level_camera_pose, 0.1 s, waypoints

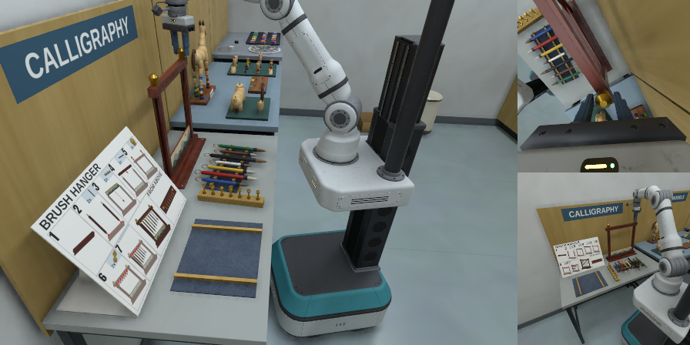R -279 305 1242, 0 100 0, -87 0 50, 37. Base. Camera 687, 1 56 83, 100 -2 0
R430576560500600500413500550037 B500500500

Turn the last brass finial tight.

R430576560500600500408500460037 B499500500
